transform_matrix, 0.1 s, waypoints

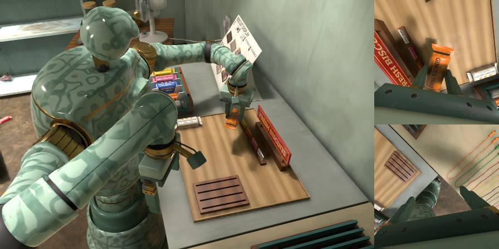R 370 -244 314, 0 0 -100, 0 -100 0, 110. L 442 245 139, 1 -2 -100, -99 10 -1, 41. Base. Camera 557 -592 838, -26 70 -66, 95 32 -3
right matrix: 1.000 0.000 -0.002 0.370 0.000 -1.000 0.001 -0.244 -0.002 -0.001 -1.000 0.314; gripper: 0.110
left matrix: -0.103 -0.995 0.006 0.442 -0.995 0.103 -0.017 0.245 0.016 -0.008 -1.000 0.139; gripper: 0.041
base: 0.000 0.000 0.000

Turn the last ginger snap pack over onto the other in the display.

right matrix: 1.000 0.000 -0.001 0.371 0.000 -1.000 0.000 -0.244 -0.001 0.000 -1.000 0.314
left matrix: -0.266 -0.964 0.003 0.428 -0.964 0.266 -0.018 0.264 0.017 -0.008 -1.000 0.139; gripper: 0.039
